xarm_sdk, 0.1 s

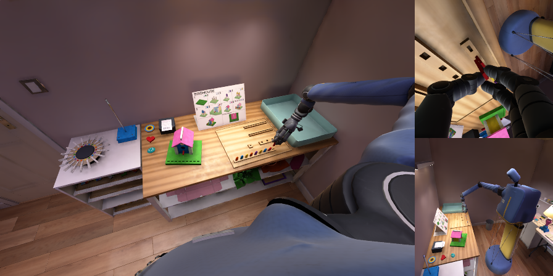R 546 -701 112, -9 52 -85, -75 53 40, 0, tips 0 -10 176, 15 9 178, -15 6 176. Base. Head -22 50. Camera 126 -41 908, 59 -23 -77, -37 -93 -1
arm.set_servo_cartesian([546.3, -700.6, 112.0, 154.9, 20.2, -134.1])
arm.set_gripper_position(0)
arm.move_thumb(0.0, -9.5, 175.9)
arm.move_index(15.2, 9.1, 178.3)
arm.move_middle(-15.2, 5.8, 176.4)
base.move(0.0, 0.0, 0.0)
head.move(-21.9, 50.0)

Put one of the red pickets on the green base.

arm.set_servo_cartesian([556.9, -655.5, 146.7, 155.3, 19.0, -124.6])
arm.move_thumb(0.0, -3.9, 173.7)
arm.move_index(15.2, 1.1, 175.2)
arm.move_middle(-15.2, 5.5, 176.0)
base.move(0.0, 0.0, 0.1)
